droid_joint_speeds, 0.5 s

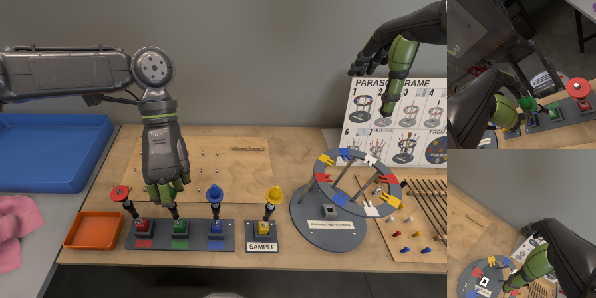R joints 108 63 -69 120 -95 97 -125, 423 -253 411, 0 0 -100, 100 0 0, 96, tips 15 -12 123, 21 106 124, 4 106 125, -13 107 122, -28 104 102. L joints 105 34 -104 105 136 -90 -105, 328 115 241, 0 1 -100, 99 16 0, 30, tips 15 -24 124, 24 -69 126, 7 -69 125, -10 -40 65, -22 -40 58. Torso joints 419. Base. Head 0 49. Camera 101 -2 619, 66 0 -75, 0 -100 0

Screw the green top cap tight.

[0.00, 0.00, 0.00, 0.00, 0.00, 0.00, 0.00, 0.00, 0.000, 0.000, 0.000, 0.000, 0.000, 0.000, 0.000, 0.000, 0.000, 0.000, 0.000, 0.000, 0.000, 0.000, 0.000, 0.31, 0.65, -0.31, 0.59, -0.29, 1.22, 1.74, 0.68, 0.000, 0.000, 0.000, 0.000, 0.000, 0.000, 0.000, 0.000, 0.000, 0.000, 0.000, 0.000, 0.002, 0.002, 0.001, 0.000, 0.000, 0.000, 0.000, 0.00, 0.00]
